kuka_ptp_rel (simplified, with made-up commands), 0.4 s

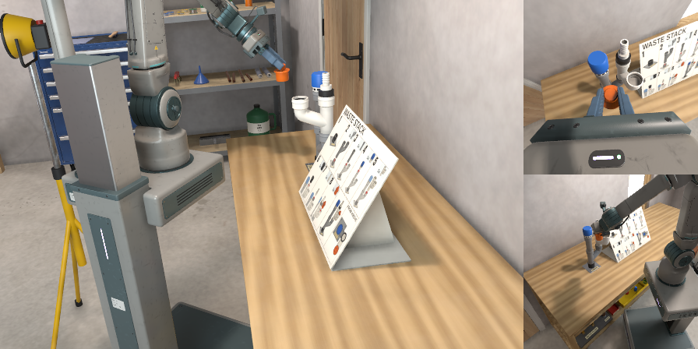R joints -5 -1 -11 129 120 -50 108, 435 -188 363, 21 -69 -69, -96 -28 -2, 24. Torso joints 549. Camera -944 -936 693, 78 48 -41, 49 -87 -7

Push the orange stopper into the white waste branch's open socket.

PTP_REL {A1 2.01, A2 -3.03, A3 -1.92, A4 5.75, A5 -4.14, A6 4.39, A7 0.09}
GRIP(0.0)
